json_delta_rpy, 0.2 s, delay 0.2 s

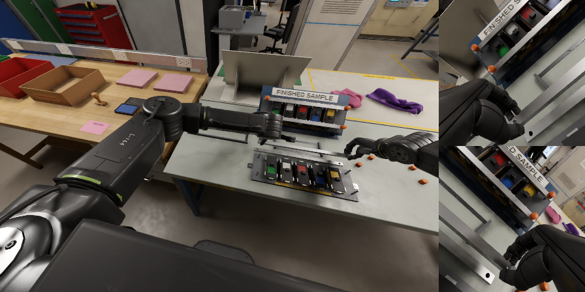R 562 -409 944, 0 0 -100, 100 1 0, 11, tips 12 27 104, 19 50 105, 6 50 106, -8 33 50, -17 33 45. L 561 -72 946, 2 0 -100, -100 -1 -2, 11, tips 12 -26 105, 20 -49 105, 5 -49 106, -8 -33 51, -17 -33 45. Base. Camera 127 14 1426, 60 14 -79, 22 -97 0

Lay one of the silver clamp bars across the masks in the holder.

{"right": {"position": {"x": -5.8, "y": 0.1, "z": 0.3}, "rotation": {"roll": 0.1, "pitch": -0.1, "yaw": -0.2}, "grip": 0.00, "ring": {"ring_x": 0.1, "ring_y": 0.4, "ring_z": -0.9}, "little": {"little_x": -0.4, "little_y": 1.1, "little_z": -0.6}}, "left": {"position": {"x": -5.4, "y": 0.0, "z": -0.2}, "grip": 0.00, "ring": {"ring_x": 0.1, "ring_y": -0.4, "ring_z": -1.4}, "little": {"little_x": -0.2, "little_y": -1.1, "little_z": -0.5}}}
